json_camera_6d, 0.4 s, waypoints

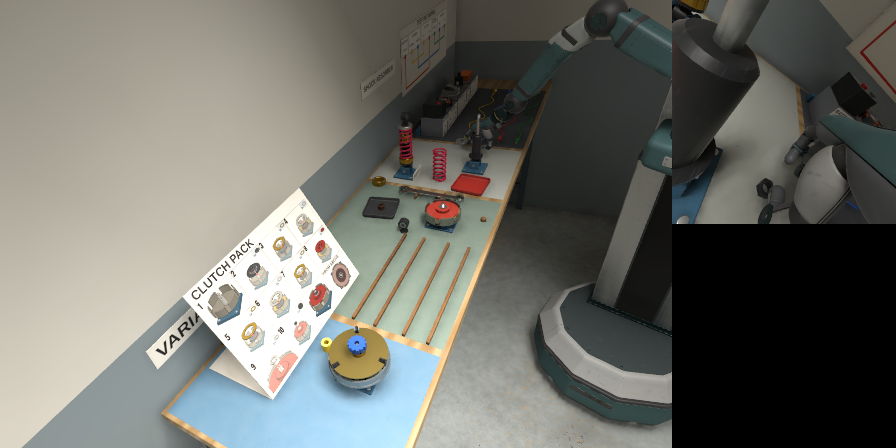R 559 -300 1603, 11 78 61, -63 -42 65, 18, tips 17 23 106, 17 70 108, 6 43 74. Base. Camera 809, -13 -80 -59
{"arm": {"position": [0.559, -0.300, 1.603], "rotation": [-0.766, 0.457, -0.452, -0.634, -0.421, 0.649], "gripper": 0.018, "thumb": [0.017, 0.023, 0.106], "index": [0.017, 0.070, 0.108], "middle": [0.006, 0.043, 0.074]}, "base": [0.000, 0.000, 0.000]}

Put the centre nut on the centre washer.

{"arm": {"position": [0.567, -0.271, 1.629], "rotation": [-0.771, 0.454, -0.446, -0.628, -0.425, 0.652], "gripper": 0.018, "thumb": [0.017, 0.023, 0.106], "index": [0.017, 0.071, 0.107], "middle": [0.006, 0.044, 0.074]}, "base": [0.000, 0.000, -0.001]}
